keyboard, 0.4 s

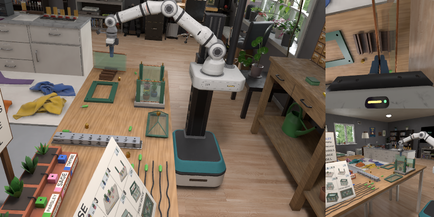R -296 592 1691, 0 100 2, 7 -2 100, 4. Base. Camera 733, 4 50 86, 100 -8 0

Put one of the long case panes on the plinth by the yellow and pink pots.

> d9 r80 s11 q4 x3
